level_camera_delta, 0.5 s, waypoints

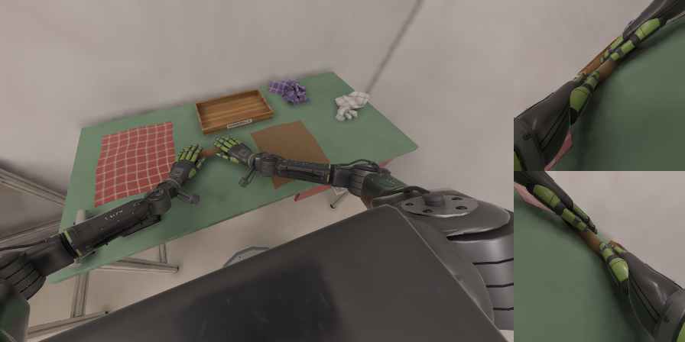R -110 613 436, -37 88 31, -67 -48 56, 30, tips 55 104 75, 27 144 97, 4 154 102, -18 145 98, -40 123 85. L -253 612 378, 8 88 47, -15 48 -87, 29, tips 55 -104 74, 27 -143 97, 5 -153 101, -18 -145 97, -40 -123 85. Base. Head -20 58. Camera 1429, 0 85 53, 100 0 0

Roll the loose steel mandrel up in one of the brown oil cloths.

R496506514499500498497t500500500i499495505m500500500r500500500l500500500 L494504512498500500499t500500500i499504505m500500500r500500501l500500501 B500500500 E500500
